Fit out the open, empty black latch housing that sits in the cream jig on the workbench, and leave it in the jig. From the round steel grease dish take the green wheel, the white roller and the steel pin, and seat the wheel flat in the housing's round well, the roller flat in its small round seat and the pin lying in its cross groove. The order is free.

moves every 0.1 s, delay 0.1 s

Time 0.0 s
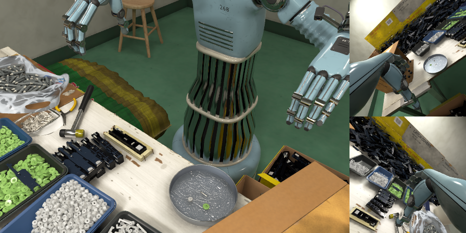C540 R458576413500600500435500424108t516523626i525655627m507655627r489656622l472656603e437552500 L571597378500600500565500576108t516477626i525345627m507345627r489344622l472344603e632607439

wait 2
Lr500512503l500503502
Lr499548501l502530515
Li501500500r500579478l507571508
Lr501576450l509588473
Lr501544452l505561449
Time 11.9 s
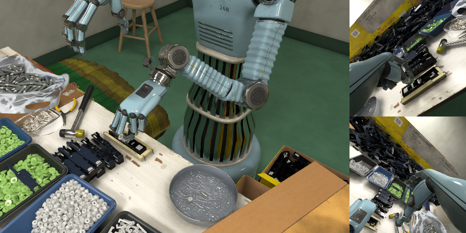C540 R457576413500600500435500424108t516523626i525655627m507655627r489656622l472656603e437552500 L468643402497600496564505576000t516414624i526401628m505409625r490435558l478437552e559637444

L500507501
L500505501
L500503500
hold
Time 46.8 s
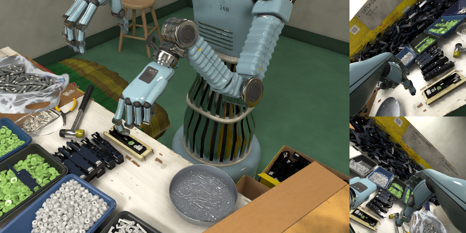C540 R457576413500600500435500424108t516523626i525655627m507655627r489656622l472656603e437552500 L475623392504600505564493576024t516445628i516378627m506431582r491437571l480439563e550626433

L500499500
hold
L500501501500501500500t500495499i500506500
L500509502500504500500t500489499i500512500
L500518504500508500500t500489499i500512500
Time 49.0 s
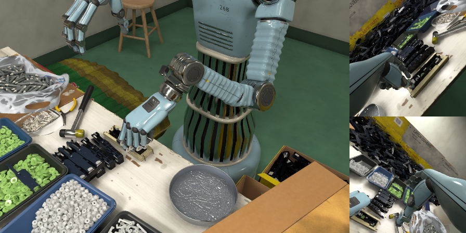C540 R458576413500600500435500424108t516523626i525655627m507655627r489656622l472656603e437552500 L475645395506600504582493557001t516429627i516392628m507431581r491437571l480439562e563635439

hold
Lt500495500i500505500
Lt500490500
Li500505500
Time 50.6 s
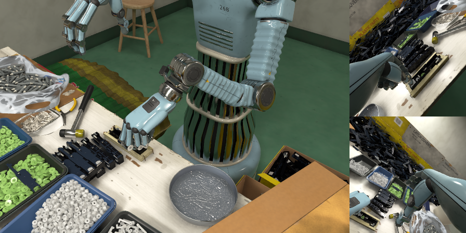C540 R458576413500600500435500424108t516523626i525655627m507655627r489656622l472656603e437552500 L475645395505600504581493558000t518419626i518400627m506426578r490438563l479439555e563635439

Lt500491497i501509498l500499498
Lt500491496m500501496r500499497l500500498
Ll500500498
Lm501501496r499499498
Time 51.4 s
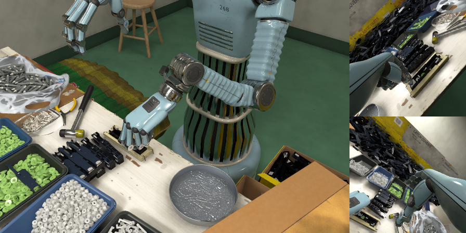C540 R458576413500600500435500424108t516523626i525655627m507655627r489656622l472656603e437552500 L475645395505600504582493558000t518418625i518400627m507425575r490436558l478438551e563635439

L500499500
hold
L500498500
L500496500
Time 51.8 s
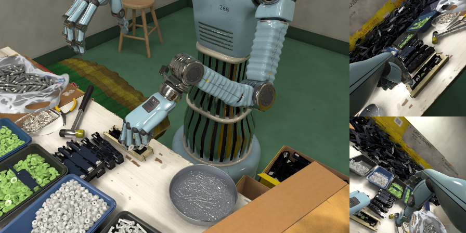C540 R458576413500600500435500424108t516523626i525655627m507655627r489656622l472656603e437552500 L475645395506600504581493558000t517418625i517400627m507425573r490436558l478438551e562635439

L500496500
hold
L500499501
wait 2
L503500499500492500500
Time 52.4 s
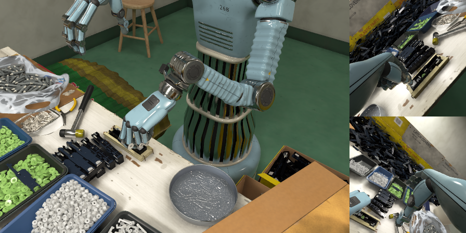C540 R458576413500600500435500424108t516523626i525655627m507655627r489656622l472656603e437552500 L475644395505600504581493558000t517418625i517400627m507425573r490436558l478438551e562635439

L505500497500484500500
L506500497500482500500
L505500497499484500500
L504502498499490499500
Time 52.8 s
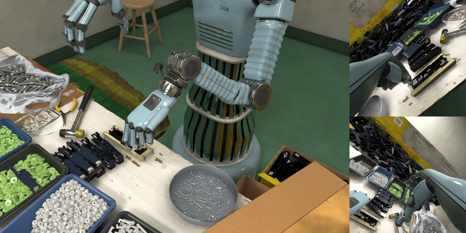C540 R457576413500600500435500424108t516523626i525655627m507655627r489656622l472656603e437552500 L476644394504600505570493571000t517418625i517400627m507425573r490436558l478438551e560636442

L502503500500495499500
L501503500
L500502500
hold
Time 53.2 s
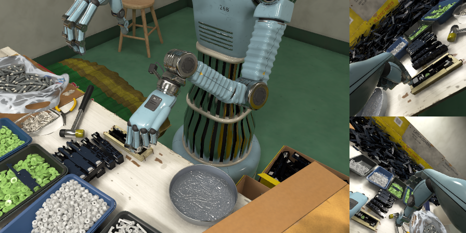C540 R458576413500600500435500424108t516523626i525655627m507655627r489656622l472656603e437552500 L477645394504600506562493578000t517418625i517400627m507425573r490436558l478438551e559637444

L500500500
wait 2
Lt499493497i501509497r500500501
Lt499499500i500504499m500504502r500500502l501500502
Lt499506501i499497500m500503502r500501509l501501507
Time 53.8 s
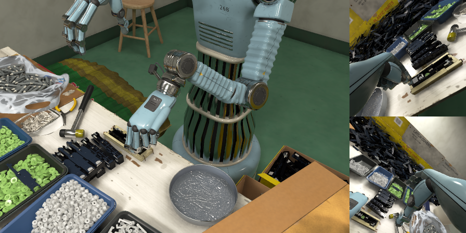C540 R458576413500600500435500424108t516523626i525655627m507655627r489656622l472656603e437552500 L477645394505600505562493578000t517418625i517400627m507425573r490436558l478438551e559637444

Lt499508501i499494500m500505507r500503510l502503508
Lt500503499r500501510l501501508
Lt499504500r500500506l501500505
Li499497501m500501504
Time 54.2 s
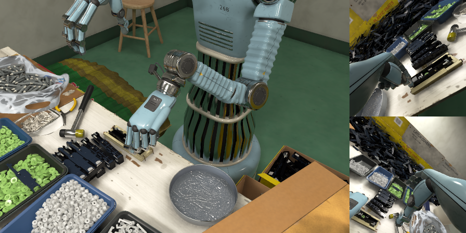C540 R458576413500600500435500424108t516523626i525655627m507655627r489656622l472656603e437552500 L477645394505600505562493578000t517425627i517397627m507429577r491438567l479440559e559637444

Lt498504500m500500502
L500499500t499502500m500500502
L500495501t499500500
L500489501t500499500
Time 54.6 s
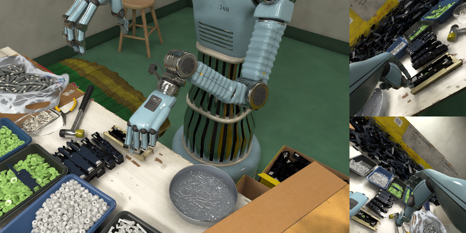C540 R458576413500600500435500424108t516523626i525655627m507655627r489656622l472656603e437552500 L477645394505600505562493578000t516428626i516394628m507431581r491437571l479440562e558637444

L500483500i500501499
L500478500t500504502i500491499
L499472499t500514502i500484500
L499469499t500516502
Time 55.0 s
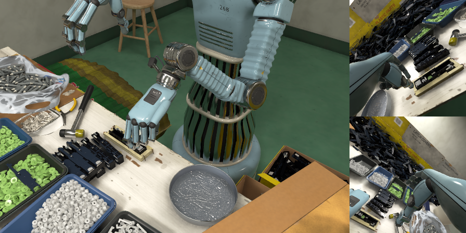C540 R458576413500600500435500424108t516523626i525655627m507655627r489656622l472656603e437552500 L477639394504600505562493578001t516429627i516392627m507431581r491437571l479440562e556635441

L499469498t500509500i500492500
L499473499t500504500
L499479499t499505499
L499487499t500500498
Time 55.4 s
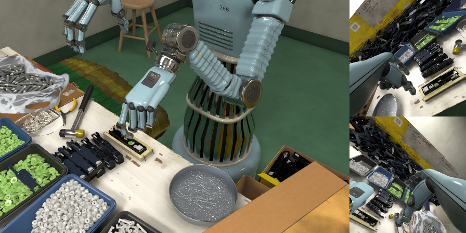C540 R458576413500600500435500424108t516523626i525655627m507655627r489656622l472656603e437552500 L477626393504600505562493578023t516444630i516378628m507430582r491437571l479440562e550629436

L500494500
hold
hold
Lt500499500
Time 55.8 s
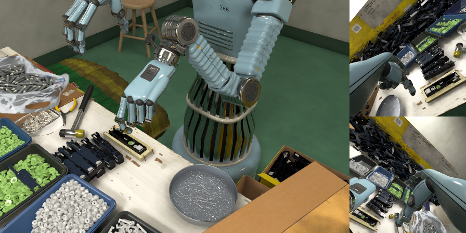C540 R458576413500600500435500424108t516523626i525655627m507655627r489656622l472656603e437552500 L476622393505600505562493578025t516445628i516378628m507430582r491437571l479440562e549627435

hold
hold
hold
hold
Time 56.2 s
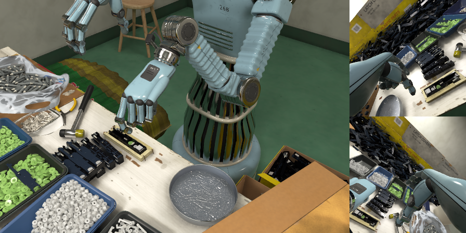C540 R458576413500600500435500424108t516523626i525655627m507655627r489656622l472656603e437552500 L476623393505600505562493578024t516445628i516378628m507430582r491437571l479440562e549627435

hold
hold
hold
hold
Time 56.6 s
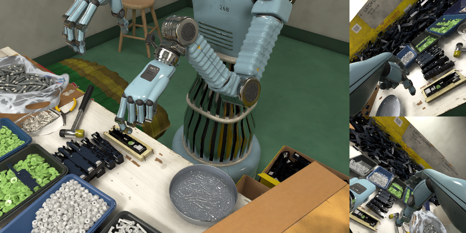C540 R458576413500600500435500424108t516523626i525655627m507655627r489656622l472656603e437552500 L476623393505600505562493578024t516445628i516378628m507430582r491437571l479440562e549627435

done
